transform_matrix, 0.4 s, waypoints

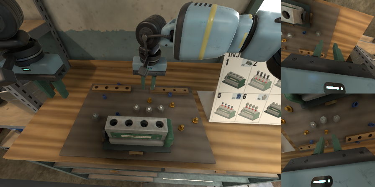R 534 -6 140, -1 0 -100, -1 100 0, 26. L 417 270 209, 0 0 -100, -1 100 0, 33. Base. Head 3 48. Camera 195 4 471, 67 4 -74, 6 -100 0
right matrix: -1.000 -0.011 -0.006 0.534 -0.011 1.000 0.004 -0.006 0.006 0.004 -1.000 0.140; gripper: 0.026
left matrix: -1.000 -0.010 0.001 0.417 -0.010 1.000 -0.001 0.270 -0.001 -0.001 -1.000 0.209; gripper: 0.033
base: 0.000 0.000 0.000
head: 0.055 0.839

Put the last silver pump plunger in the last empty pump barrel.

right matrix: -1.000 -0.011 0.001 0.615 -0.011 1.000 0.002 -0.036 -0.001 0.002 -1.000 0.102
